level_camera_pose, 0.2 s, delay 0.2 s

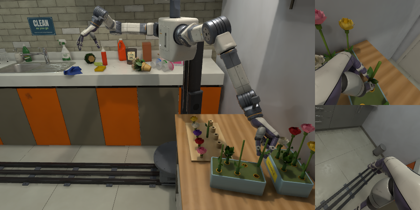R -446 230 1307, 0 100 0, -92 0 -39, 96, tips 15 -12 123, 21 106 124, 4 106 125, -13 107 122, -28 104 102. L 385 507 583, -38 74 -56, -90 -15 41, 1, tips 16 -36 125, 16 -58 127, 7 -45 65, -10 -42 58, -21 -41 53. Camera 670, -1 45 89, 100 2 0
R388558577500600500408500461096t500500500i500500500m500500500r500500500l500500500 L596627396462574444410485541001t500500500i500500500m500500500r500500500l500500500

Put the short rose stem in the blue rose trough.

R388558577500600500408500462096 L594632391462572442416499555000t501491497i501509497
